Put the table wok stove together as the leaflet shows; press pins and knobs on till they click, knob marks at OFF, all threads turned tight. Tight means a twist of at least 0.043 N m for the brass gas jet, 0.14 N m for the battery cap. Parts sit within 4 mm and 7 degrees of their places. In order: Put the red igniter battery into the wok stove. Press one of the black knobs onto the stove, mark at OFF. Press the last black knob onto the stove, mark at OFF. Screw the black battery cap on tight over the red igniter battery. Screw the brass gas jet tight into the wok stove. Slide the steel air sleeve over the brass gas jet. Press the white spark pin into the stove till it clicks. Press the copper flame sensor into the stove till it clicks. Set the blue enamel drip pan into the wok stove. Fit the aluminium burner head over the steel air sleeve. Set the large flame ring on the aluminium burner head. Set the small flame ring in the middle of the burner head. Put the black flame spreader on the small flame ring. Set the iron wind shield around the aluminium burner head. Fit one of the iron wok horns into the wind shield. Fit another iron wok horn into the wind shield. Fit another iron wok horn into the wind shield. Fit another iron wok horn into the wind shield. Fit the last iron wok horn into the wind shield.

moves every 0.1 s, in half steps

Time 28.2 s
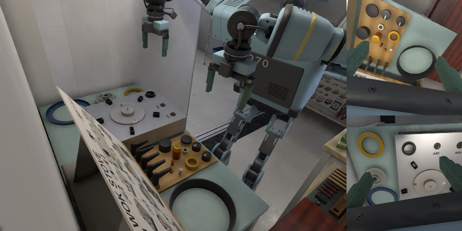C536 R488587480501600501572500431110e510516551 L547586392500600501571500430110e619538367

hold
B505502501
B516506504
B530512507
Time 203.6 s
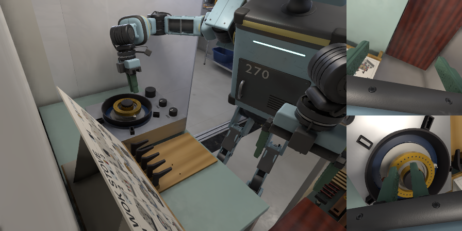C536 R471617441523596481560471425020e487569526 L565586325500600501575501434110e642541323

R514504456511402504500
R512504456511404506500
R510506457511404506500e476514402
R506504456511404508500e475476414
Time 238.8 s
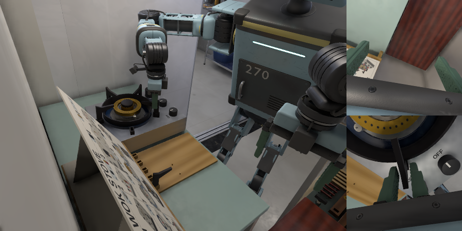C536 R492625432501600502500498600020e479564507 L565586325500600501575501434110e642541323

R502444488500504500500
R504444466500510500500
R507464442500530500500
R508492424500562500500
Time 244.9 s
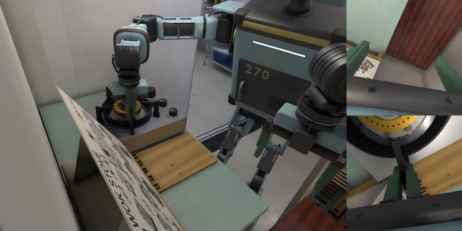C536 R473620406500600500595500530008e477564482 L565586325500600501575501434110e642541323

R500510500
R500512500
R500510500
R500510500
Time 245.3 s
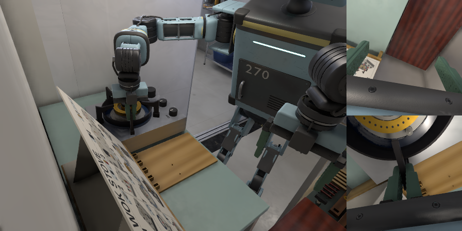C536 R473623406500600501595500530008e477565483 L565586325500600501575501434110e642541323

R500510500
R500512500e500498500
R500512500
R500510500
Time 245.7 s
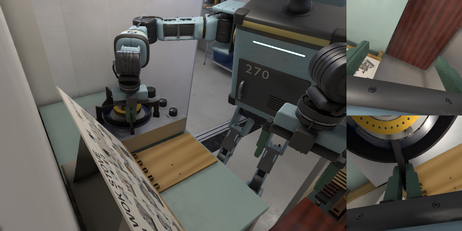C536 R473625406500600500595500530008e477566482 L565586325500600501575501434110e642541323

R500508500 L500500500
hold
hold
R498500500
hold
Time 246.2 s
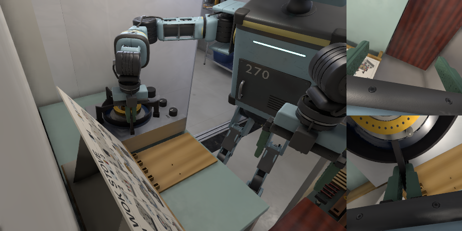C536 R473625406500600500595500530008e477566482 L565586325500600501575501434110e642541323

hold
hold
R500500500500500500500
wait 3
R500500500500500500510
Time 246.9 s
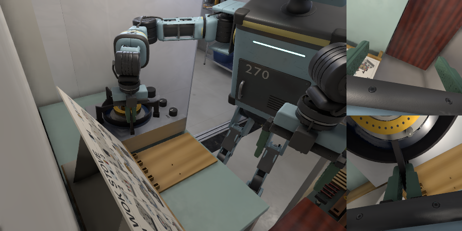C536 R473625406501600501595499530008e477566482 L565586325500600501575501434110e642541323

hold
R500498500
R500480500500498502500
R500456500
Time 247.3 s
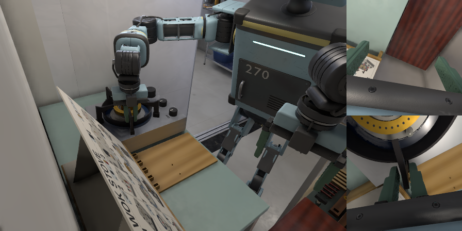C536 R473623406500600501595500530018e477565482 L565586325500600501575501434110e642541323

R500438500500500500500
R500428502
R500416500
R500408500
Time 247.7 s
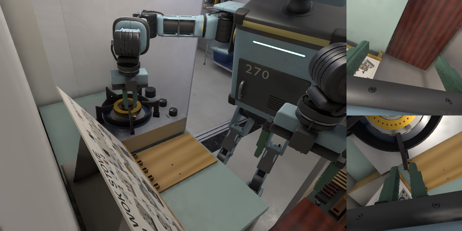C536 R473608406500600500595500530018e477560482 L565586325500600501575501434110e642541323

R502420500e501462494
R502440500
R500468500
hold
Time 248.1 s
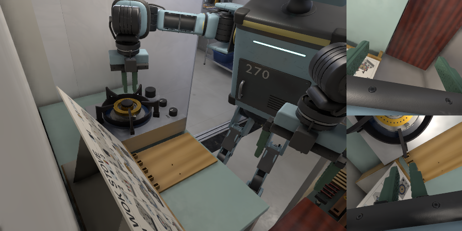C536 R473594406500600501595500530018e477554481 L565586325500600501575501434110e642541323

hold
R500500500
hold
hold
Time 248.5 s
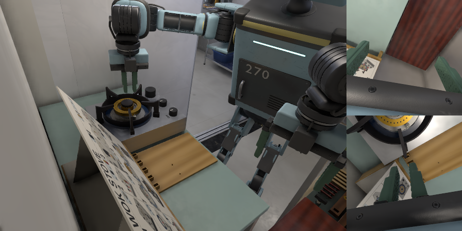C536 R473594406500600501595500530018e477554481 L565586325500600501575501434110e642541323

hold
hold
hold
hold
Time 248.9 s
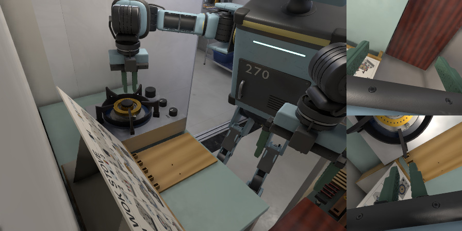C536 R473594406500600501595500530018e477554481 L565586325500600501575501434110e642541323

done
